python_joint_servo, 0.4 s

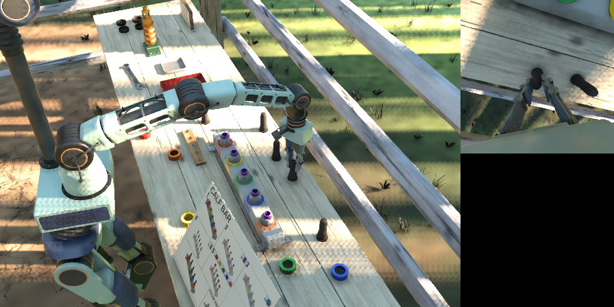R joints -1 70 15 42 -15 70 -26, 712 73 71, -1 0 -100, -62 79 0, 24. Torso joints 395. Base. Camera 309 -1188 1268, 11 75 -65, 98 -19 -5
arm.servo_j([-0.014, 1.218, 0.263, 0.734, -0.264, 1.218, -0.461])
arm.gripper.move(0.024)
torso.move(0.395)
base.move(0.000, 0.000, 0.000)

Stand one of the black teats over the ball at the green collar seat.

arm.servo_j([0.038, 0.941, 0.275, 1.123, -0.247, 1.114, -0.424])
arm.gripper.move(0.023)
